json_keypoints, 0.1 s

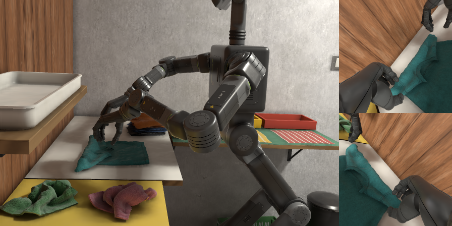R 498 -149 901, 21 8 -97, 90 37 22, 31, tips 15 24 124, 21 70 125, 4 70 125, -13 70 122, -28 72 110. L 495 114 902, 20 -11 -97, -86 46 -22, 30, tips 15 -24 124, 21 -69 125, 4 -69 125, -12 -70 121, -28 -71 109. Base. Camera 391 1409 1283, -9 -97 -20, -100 8 5
{"right": {"points": [473.1, -158.4, 1018.0, 475.3, -158.3, 895.3, 521.2, -139.5, 906.7], "thumb": [15.0, 23.9, 124.4], "index": [20.8, 69.5, 125.1], "middle": [3.8, 69.9, 125.0], "ring": [-12.7, 69.7, 121.9], "little": [-27.7, 72.1, 109.7]}, "left": {"points": [471.4, 126.5, 1019.3, 473.6, 125.2, 896.7, 516.7, 102.2, 908.0], "thumb": [15.3, -24.1, 124.2], "index": [20.8, -69.4, 124.9], "middle": [3.9, -69.0, 125.0], "ring": [-12.4, -69.9, 121.2], "little": [-28.0, -71.5, 109.4]}, "base": [0.0, 0.0, 0.000]}

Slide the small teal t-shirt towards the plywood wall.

{"right": {"points": [449.0, -144.7, 1017.2, 454.5, -142.3, 894.6, 499.0, -121.5, 907.6], "thumb": [15.2, 23.5, 124.3], "index": [20.7, 70.0, 125.4], "middle": [3.8, 70.7, 124.9], "ring": [-12.6, 69.1, 121.8], "little": [-27.7, 72.3, 109.7]}, "left": {"points": [446.2, 111.4, 1019.0, 451.8, 108.6, 896.6, 494.6, 86.1, 909.2], "thumb": [15.4, -23.9, 124.0], "index": [20.9, -69.8, 124.9], "middle": [3.9, -68.9, 125.0], "ring": [-12.4, -70.0, 121.2], "little": [-28.0, -71.7, 109.4]}, "base": [0.0, 0.1, 0.001]}
